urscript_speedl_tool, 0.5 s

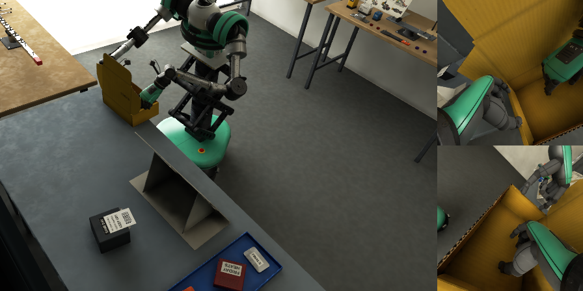R -323 1242 1508, 0 100 -1, 72 -1 -69, 40, tips 16 9 124, 14 85 125, 6 43 74, -10 41 66, -21 39 59. L -215 1167 1413, -15 98 14, 69 0 73, 42, tips 16 -8 124, 15 -85 125, 6 -43 74, -10 -40 66, -22 -39 59. Base. Camera 2059, 9 70 71, 99 -12 0

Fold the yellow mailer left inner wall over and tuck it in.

speedl(in_tool([0.000, 0.001, 0.000, 0.00, 0.00, 0.00]), a=5) # right
rq_move(187) # right
set_thumb([0.000, -0.002, 0.001]) # right
set_index([0.001, 0.002, 0.001]) # right
set_middle([0.000, 0.000, 0.000]) # right
set_ring([0.000, 0.000, 0.000]) # right
set_little([0.000, 0.000, 0.000]) # right
speedl(in_tool([0.012, -0.001, -0.038, 0.00, 0.00, 0.00]), a=5) # left
rq_move(148) # left
set_thumb([-0.002, -0.002, -0.001]) # left
set_index([0.000, 0.000, 0.000]) # left
set_middle([0.000, 0.000, 0.000]) # left
set_ring([0.000, 0.000, 0.000]) # left
set_little([0.000, 0.000, 0.000]) # left
set_base([0.000, 0.000, 0.000])
